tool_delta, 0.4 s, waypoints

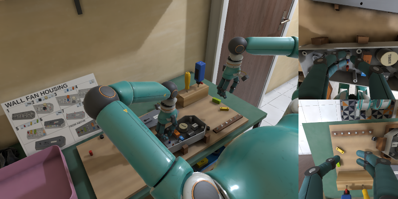R 337 563 761, -1 100 0, -85 -1 -53, 39, tips 0 -29 145, 12 28 147, -12 28 147. L 32 653 594, -4 100 -4, 85 5 53, 8, tips 0 13 146, 12 -13 147, -12 -11 146. Base. Camera 736, -5 60 80, 100 7 0

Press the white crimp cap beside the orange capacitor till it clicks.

R500500500500500500501t500501500i500499500m500500500 L500500500500500500508t500504500i500497500m500496500 B500500500
